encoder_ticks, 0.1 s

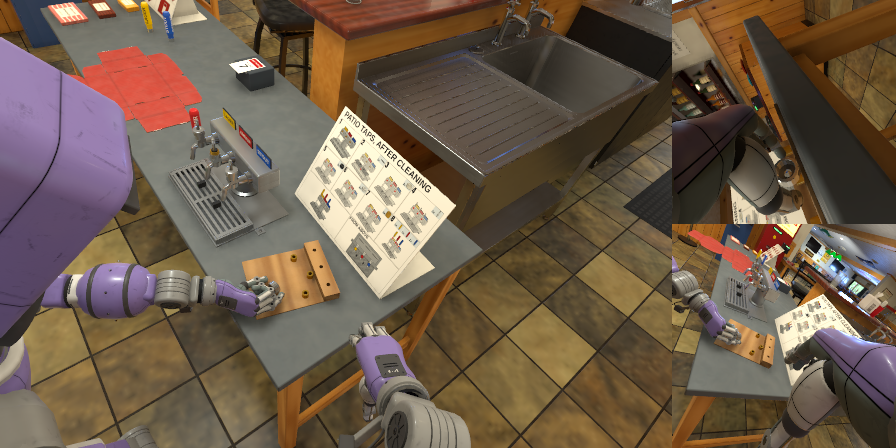R joints 65 57 -20 113 92 -75 -23, 478 -198 229, 8 16 -98, 48 86 18, 96, tips 15 -12 123, 21 106 124, 4 106 125, -12 107 122. L joints 21 32 -26 110 12 -12 -66, 510 132 21, 95 15 -29, -16 99 0, 27, tips 15 -17 124, 15 -77 125, 6 -43 74, -10 -40 66. Torso joints 413. Base. Camera 245 -324 857, 47 48 -75, 79 -61 10
2785,2698,1821,3335,3094,1190,1786,96,15,-12,123,21,106,124,4,106,125,-12,107,122,2286,2416,1754,3305,2186,1907,1296,27,15,-17,124,15,-77,125,6,-43,74,-10,-40,66,413,0,0,2048

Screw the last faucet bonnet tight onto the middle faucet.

2785,2698,1821,3335,3094,1190,1786,96,15,-12,123,21,106,124,4,106,125,-12,107,122,2291,2417,1753,3307,2191,1898,1299,27,15,-17,124,15,-77,125,7,-43,74,-10,-40,66,413,0,0,2048
